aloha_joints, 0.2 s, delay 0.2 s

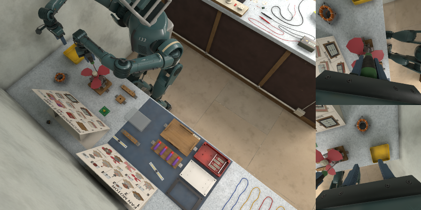R joints 131 53 -119 90 -66 95 22, 472 -323 295, 1 0 -100, 18 -98 0, 56. L joints 109 -6 -90 75 109 -93 -24, 400 -118 252, 0 0 -100, -96 27 0, 29. Torso joints 366. Base. Camera 599 780 1422, -25 -31 -92, -77 64 0
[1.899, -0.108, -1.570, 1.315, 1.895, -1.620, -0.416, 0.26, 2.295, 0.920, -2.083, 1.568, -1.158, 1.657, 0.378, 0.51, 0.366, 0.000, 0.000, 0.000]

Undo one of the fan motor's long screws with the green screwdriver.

[1.844, -0.109, -1.503, 1.325, 1.825, -1.676, -1.372, 0.01, 2.294, 0.920, -2.084, 1.569, -1.158, 1.656, 0.378, 0.51, 0.366, 0.000, 0.000, 0.000]
